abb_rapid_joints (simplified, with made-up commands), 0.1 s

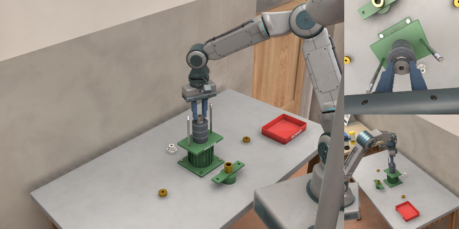R joints 6 31 54 101 -27 63 -123, 466 273 996, 0 0 -100, -1 100 0, 25. Torso joints 481. Camera -646 734 1719, 82 -26 -51, -34 -94 -6
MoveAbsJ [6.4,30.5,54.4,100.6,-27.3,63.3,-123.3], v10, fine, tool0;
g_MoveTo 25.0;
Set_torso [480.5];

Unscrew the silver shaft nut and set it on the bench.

MoveAbsJ [6.9,29.4,55.2,99.5,-26.2,65.1,-123.9], v50, fine, tool0;
g_MoveTo 0.0;
